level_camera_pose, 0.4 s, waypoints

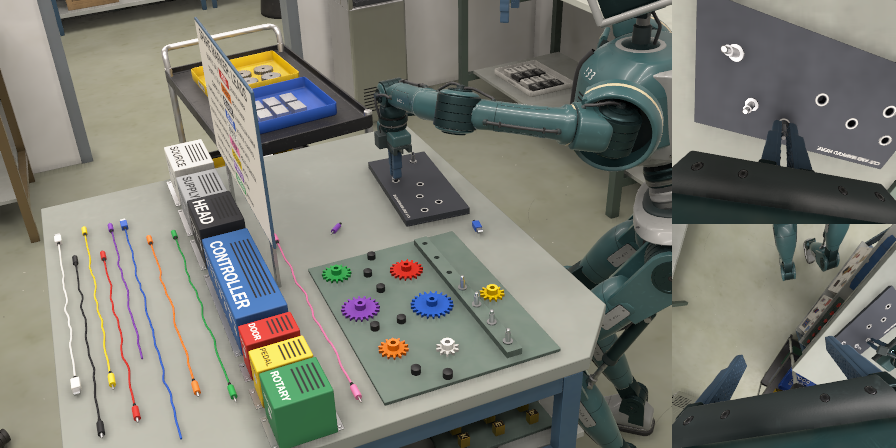R 382 634 1999, 0 100 0, -39 0 -92, 110. L 69 941 1768, 0 100 0, 31 0 -95, 9. Base. Camera 986, -4 52 85, 100 8 0
R595659750500600500461500408110 L517735692500600500531500405009 B500500500

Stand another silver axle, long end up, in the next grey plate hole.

L517737692500600500531500405000
